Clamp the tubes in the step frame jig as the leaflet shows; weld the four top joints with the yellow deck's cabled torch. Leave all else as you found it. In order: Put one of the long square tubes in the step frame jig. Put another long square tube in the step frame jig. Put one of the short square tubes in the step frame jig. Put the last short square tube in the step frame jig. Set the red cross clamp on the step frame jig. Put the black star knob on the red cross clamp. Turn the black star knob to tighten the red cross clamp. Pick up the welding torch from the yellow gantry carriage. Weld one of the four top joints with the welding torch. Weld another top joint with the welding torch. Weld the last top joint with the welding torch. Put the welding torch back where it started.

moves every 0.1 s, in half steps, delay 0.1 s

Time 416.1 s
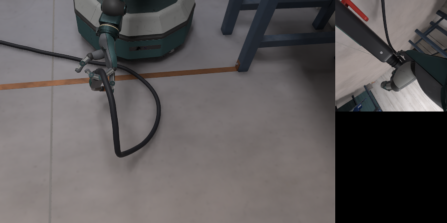C554 R456684413431519430570542442055t515516624i525636605m505537607e478584511

B497500500
hold
B497500501
B497500501
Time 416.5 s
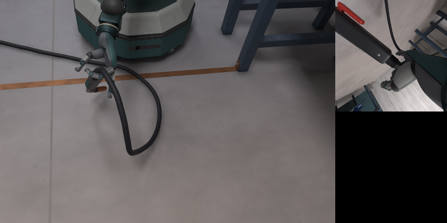C554 R455684414431519430570542442055t515516624i525636605m505537607e478584512

B496500500
B496500500
B496500500
B495500501
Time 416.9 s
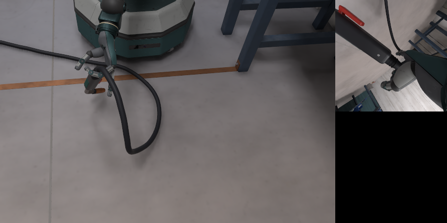C554 R455684416431519430570542442055t515516624i525636605m505537607e478584514

B495500500
B495500500
B495500500
B495500500
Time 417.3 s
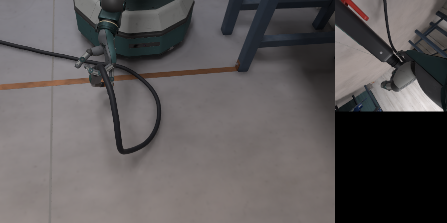C554 R455684418431519430570542442055t515516624i525636605m505537607e477584516

B494500501
B494500501
B494500500
B495500500
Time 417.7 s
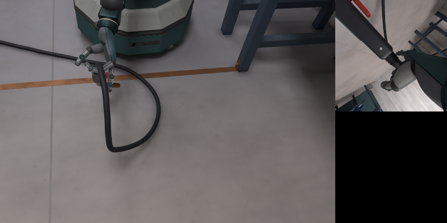C554 R454684420432519430570542443055t515516624i525636605m505537607e477584518

B495500500
B494500500
B494500500
B495500500
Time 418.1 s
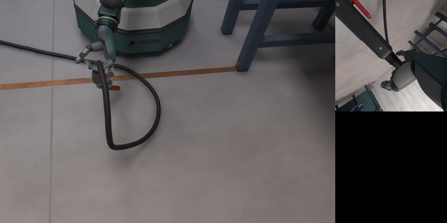C554 R454684422432519430570542443055t515516624i525636605m505537607e476584520

B495500500
B495500500
B495500500
B496500500
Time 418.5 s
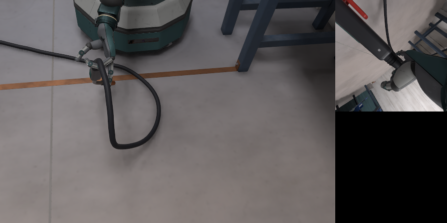C554 R453684425432519430570542443055t515516624i525636605m505537607e476584522

B496500500
B496500500
B497500500
B497500500
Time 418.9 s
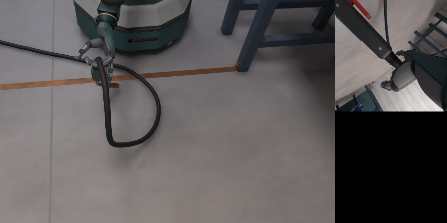C554 R453684426432519430571542443055t515516624i525636605m505537607e475584524

hold
B498500500
hold
B498500500
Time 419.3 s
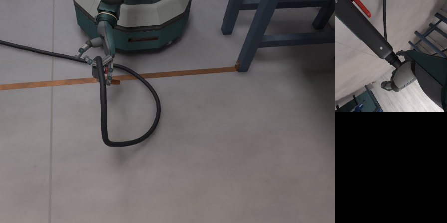C554 R453684427432519430571542443055t515516624i525636605m505537607e475584525

hold
hold
hold
hold
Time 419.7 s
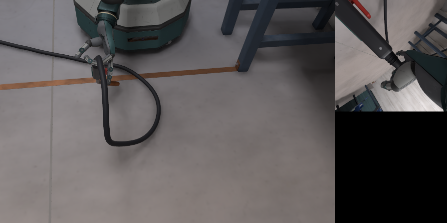C554 R453684427432519429571542443055t515516624i525636605m505537607e475584525

B499500500
hold
B498500500
B497500500
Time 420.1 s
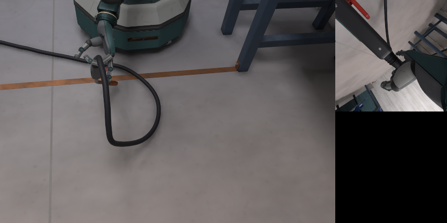C554 R453684427432519430571542443055t515516624i525636605m505537607e475584525

B497500500
B497500500
B496500500
B496500500
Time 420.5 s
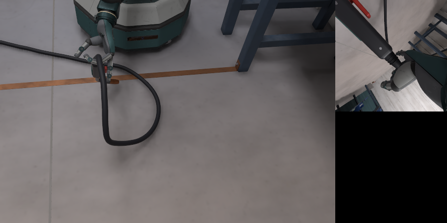C554 R452684429432519430571542443055t515516624i525636605m505537607e475584527

B496500500
B496500500
B495500500
B495500501
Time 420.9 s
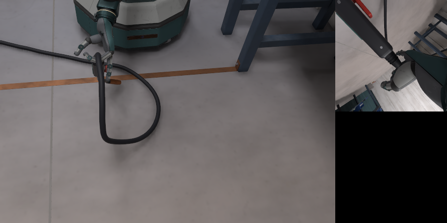C554 R452684430432519430570542443055t515516624i525636605m505537607e474584528

B494500501
B494500500
B495500500
B495500500
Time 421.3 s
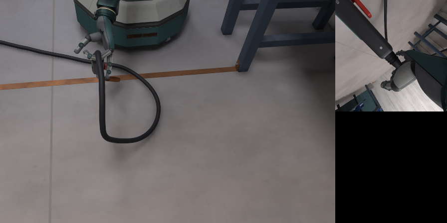C554 R452684433432519429571542443055t515516624i525636605m505537607e474584531

B494500500
B494500500
B494500500
B495500500
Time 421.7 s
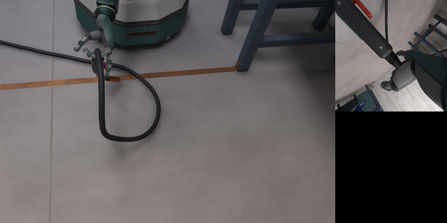C554 R451684435432519429571542443055t515516624i525636605m505537607e473584533

B495500500
B495500500
B494500500
B495500500
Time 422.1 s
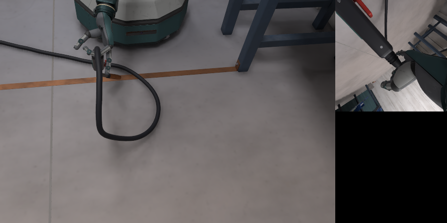C554 R451684437432519429571542443055t515516624i525636605m505537607e473584535

B495500500
B495500500
B495500500
B496500500
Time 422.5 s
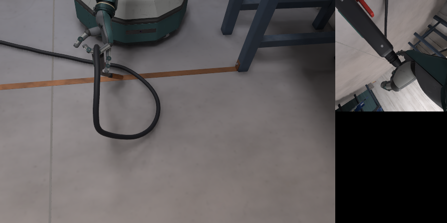C554 R450684439432519429571542443055t515516624i525636605m505537607e472584537

B497500500
B497500500
B497500500
B497500500
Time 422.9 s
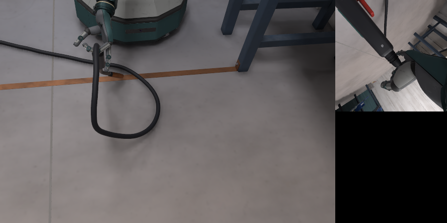C554 R450684441432519429571542443055t515516624i525636605m505537607e472584538

hold
B498500500
hold
hold
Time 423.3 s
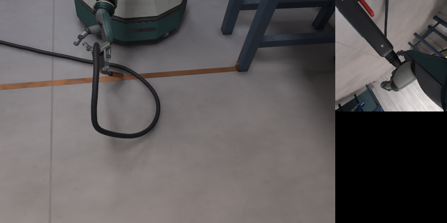C554 R450684441432519429571542443055t515516624i525636605m505537607e472584539

hold
hold
B499500500
hold
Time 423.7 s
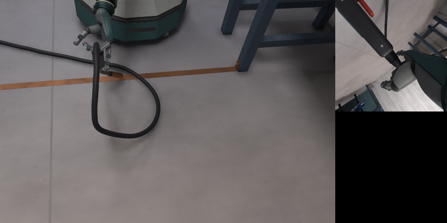C554 R450684441432519429571542443055t515516624i525636605m505537607e472584539

B498500500
B498500500
B497500500
B496500501
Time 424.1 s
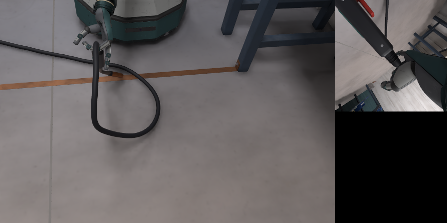C554 R449684442432519429571542443055t515516624i525636605m505537607e472584540

B496500501
B496500500
B496500500
B495500500
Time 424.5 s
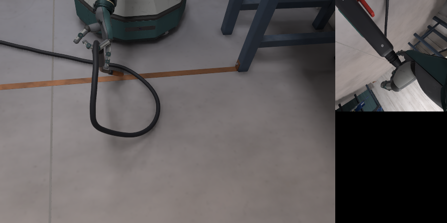C554 R449684444432519429571542443055t515516624i525636605m505537607e471584542

B495500500
B494500500
B494500500
B494500500
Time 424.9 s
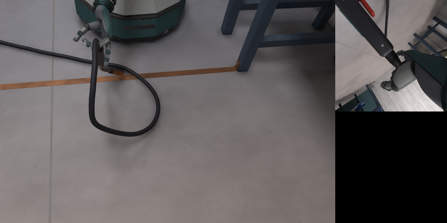C554 R449684446432519429571542443055t515516624i525636605m505537607e471584544

B495500500
B495500500
B495500500
B494500500
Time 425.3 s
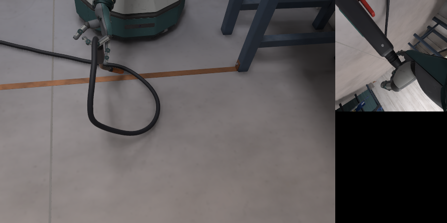C554 R448684448432519429571542443055t515516624i525636605m505537607e470584546

B495500500
B495500500
B496500500
B496500500
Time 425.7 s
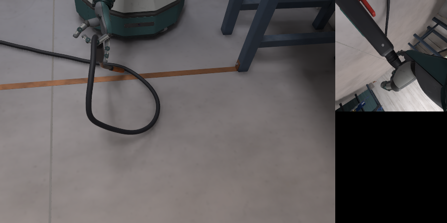C554 R448684450432519429571542443055t515516624i525636605m505537607e470584548

B497500500
B497500500
B497500500
hold
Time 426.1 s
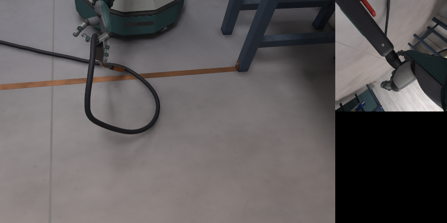C554 R447684452432519429571542443055t515516624i525636605m505537607e470584550

B498500500
hold
hold
hold
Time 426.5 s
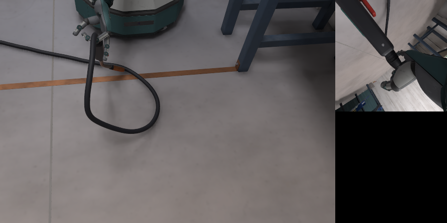C554 R447684452432519429571542443055t515516624i525636605m505537607e469584550

hold
hold
hold
hold
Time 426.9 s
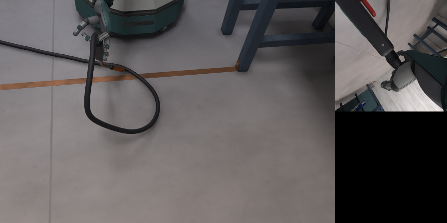C554 R447684452432519429571542443055t515516624i525636605m505537607e469584550

hold
hold
R519498499501498494500
R539496497503496491500
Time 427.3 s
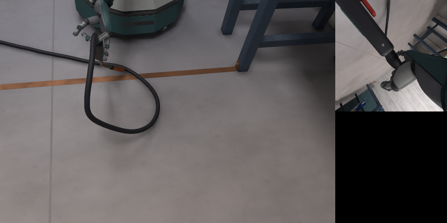C554 R448684452432519429571541443055t515516624i525636605m505537607e470584550

R555494499504496485500
R562490499506496484500
R566492501506496484500
R568492500506496484500
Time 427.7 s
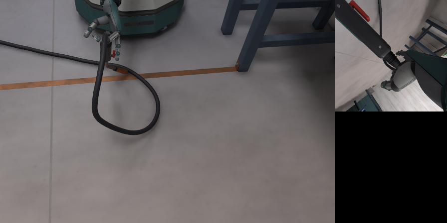C554 R459684452436528428576536446055t515516624i525636605m505537607e474582552

R569494502506496484500
R566492501506496484500
R567492503506496484500
R569494502506496484500
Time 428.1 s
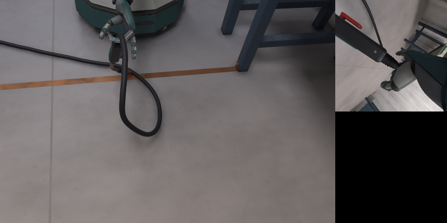C554 R474684452442538428582530451055t515516624i525636605m505537608e478580554

R568494504504496485500
R567496505504496485500
R567496505506496484500
R567496505507496486500
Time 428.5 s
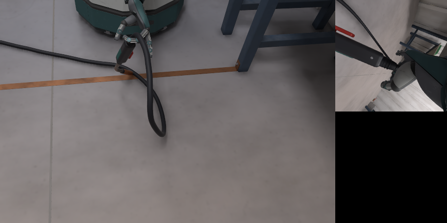C554 R485684453447545428585524453056t515516624i525636605m505537608e482580555

R568496507507496486500
R568496507504496485500
R566498508504496485500
R566498508505496487500
